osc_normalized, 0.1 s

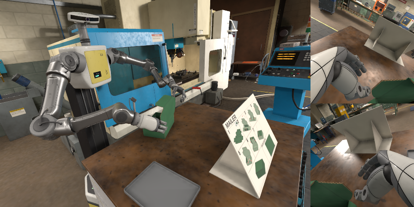R 630 -226 1012, 12 81 -58, 96 -24 -14, 35, tips 14 25 134, 24 76 136, 6 76 135, -11 77 131. L 657 177 1012, 1 -82 -57, -98 -11 14, 36, tips 14 -25 134, 25 -76 136, 7 -76 135, -11 -78 131. Base. Camera 867 -887 1404, -33 87 -36, 94 32 -9

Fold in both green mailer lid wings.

[-0.005, 0.039, 0.000, 0.002, -0.028, 0.000, 0.31, 0.000, 0.000, 0.000, 0.000, 0.000, 0.000, 0.000, 0.000, 0.000, 0.000, 0.000, 0.000, -0.015, -0.039, 0.000, 0.002, -0.029, 0.000, 0.31, 0.000, 0.000, 0.000, 0.000, 0.000, 0.000, 0.000, 0.000, 0.000, 0.000, 0.000, 0.000, 0.000, 0.000, 0.000]
